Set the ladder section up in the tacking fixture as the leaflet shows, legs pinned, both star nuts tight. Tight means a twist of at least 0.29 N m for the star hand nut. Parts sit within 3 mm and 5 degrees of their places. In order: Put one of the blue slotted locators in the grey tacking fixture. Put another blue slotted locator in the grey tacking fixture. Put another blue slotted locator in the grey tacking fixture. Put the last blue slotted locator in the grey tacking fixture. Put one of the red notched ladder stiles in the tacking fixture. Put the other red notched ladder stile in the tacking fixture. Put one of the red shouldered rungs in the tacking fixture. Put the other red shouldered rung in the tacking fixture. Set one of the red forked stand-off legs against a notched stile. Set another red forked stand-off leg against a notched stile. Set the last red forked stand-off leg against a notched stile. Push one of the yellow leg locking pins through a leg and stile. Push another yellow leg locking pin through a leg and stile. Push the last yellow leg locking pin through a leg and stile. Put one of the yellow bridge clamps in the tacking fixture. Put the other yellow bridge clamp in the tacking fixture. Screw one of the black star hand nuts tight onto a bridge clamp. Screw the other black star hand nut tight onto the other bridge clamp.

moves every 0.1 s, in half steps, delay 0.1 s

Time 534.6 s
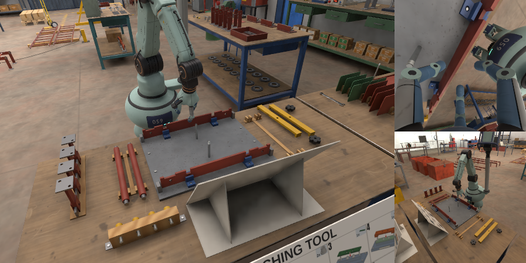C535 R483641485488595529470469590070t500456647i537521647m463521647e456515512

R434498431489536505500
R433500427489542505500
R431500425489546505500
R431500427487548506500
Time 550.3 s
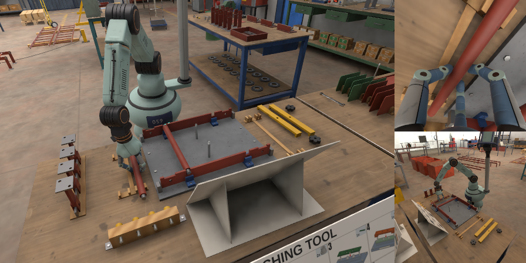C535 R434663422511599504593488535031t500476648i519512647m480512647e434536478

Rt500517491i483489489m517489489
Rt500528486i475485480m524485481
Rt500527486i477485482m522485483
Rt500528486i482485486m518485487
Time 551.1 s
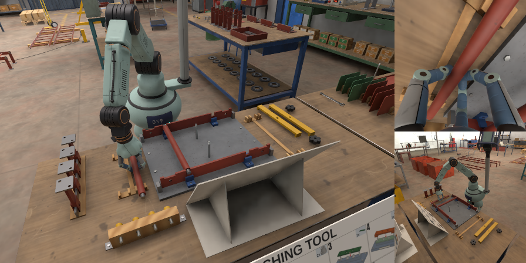C535 R434663422511599505593488535014t500477647i506509641m494509640e434536478

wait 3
R500496500
R500494500
hold
hold
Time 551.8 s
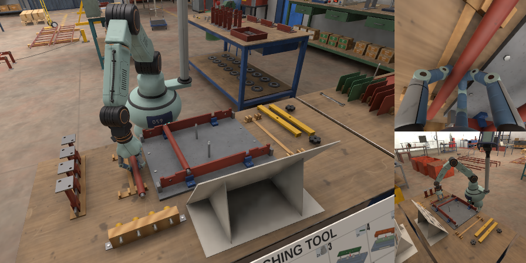C535 R434663422511599505593488535014t500477647i506509641m494509640e434536478

hold
R500486500
R500470500
R501452502
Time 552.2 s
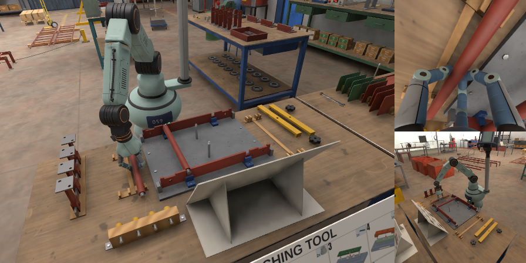C535 R434661422511599505593488535014t500477647i506509641m494509640e434536478

R503436503
R512424507
R523422510
R538428517
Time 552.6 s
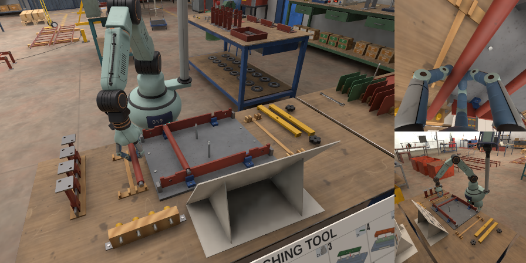C535 R436647423511599504593488535014t500477647i506509641m494509640e435529485

R552436524
R566448530
R577460533
R586474537
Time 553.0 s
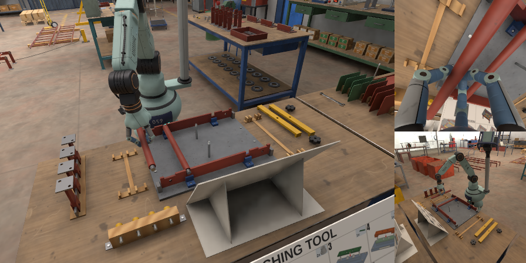C535 R451634429511599504593488535014t500477647i506509641m494509640e441520497

R595484539
R596492543
R596496543
R598498542
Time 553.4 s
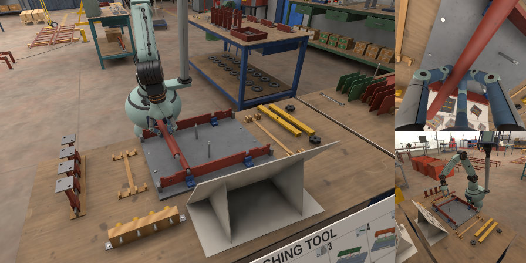C535 R472632438510599504593489535014t500477647i506509641m494509640e448517503

R598498540499500498500
R598498542
R598498542
R598498542
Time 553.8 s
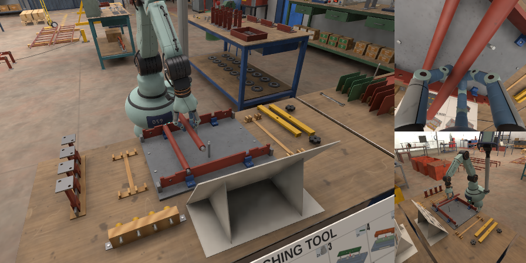C535 R491632446511599504593489535014t500477647i506509641m494509640e453517506

R596498543
R598502542
R598506540
R591512538
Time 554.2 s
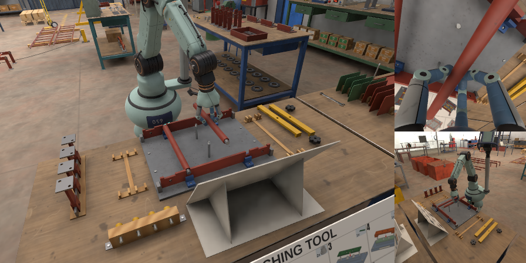C535 R513633456510599504593489535014t500477647i506509641m494509640e461518508

R582520534
R563528527
R544532517
R523526508
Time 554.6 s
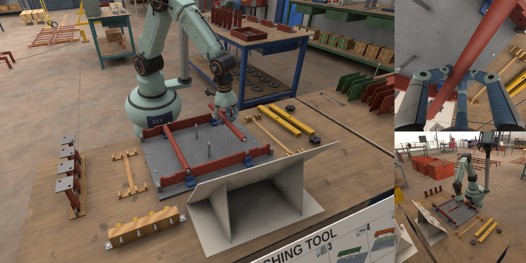C535 R529638463510599504593489535014t500477647i506509641m494509640e470522507

R509520504
R500514500
R498510501
hold
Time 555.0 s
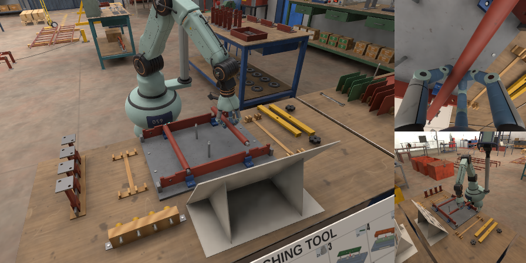C535 R532643463511599505593488535014t500477647i506509641m494509640e474525505

hold
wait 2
R499498498
R499500498
R498500501
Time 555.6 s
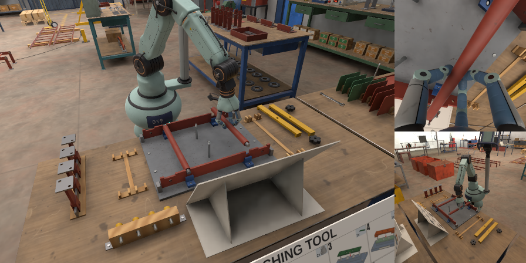C535 R532643463511599505593488535014t500477647i506509641m494509640e474525505

hold
hold
hold
R500498500
R502502499502498501500
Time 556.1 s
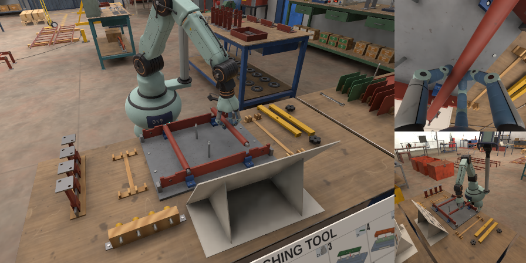C535 R531644463511599504593488535014t500477647i506509641m494509640e474525504

R502506499
R502508499502500501500
R502508499
R502508499
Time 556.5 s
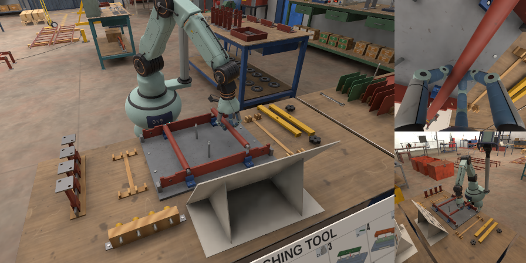C535 R532646463510599507593488536014t500477647i506509641m494509640e475527503

R501506502
R501506502
R500508500
R500508500
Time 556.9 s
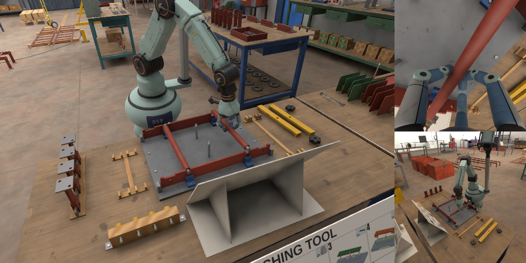C535 R532648463510599506593488536014t500477647i506509641m494509640e476528502

R498508501
R498508501
R500506500
R500506500
